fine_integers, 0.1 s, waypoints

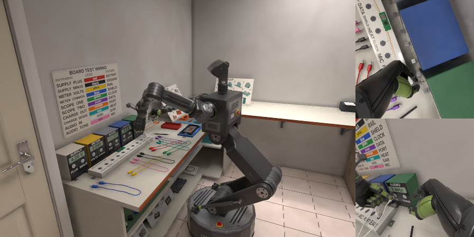R 542 135 115, -5 82 -57, 95 23 23, 12, tips 15 28 124, 15 66 125, 6 43 74, -10 41 66, -22 39 60. L 535 283 80, 49 -56 -67, 14 -71 69, 0, tips 14 -37 124, 16 -57 126, 7 -45 63, -10 -43 56, -22 -42 51. Base. Camera -583 1337 665, 56 -77 -32, -81 -58 -2
54247,13473,11469,-13536,-19446,-9638,1181,1531,2767,12409,1519,6571,12546,585,4323,7391,-986,4053,6592,-2150,3903,5962,53527,28257,7985,23322,4157,5397,0,1372,-3660,12387,1583,-5736,12557,668,-4505,6267,-1023,-4291,5598,-2206,-4173,5080,0,0,0

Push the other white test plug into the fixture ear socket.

54261,13444,11440,-13572,-19389,-9576,1176,1522,2805,12364,1474,6607,12551,664,4357,7361,-995,4021,6553,-2163,3910,5922,54006,27949,8155,23296,4141,5442,78,1971,-7260,10487,2383,-2036,10357,634,-4534,6336,-1044,-4314,5675,-2134,-4085,5192,30,-66,-1
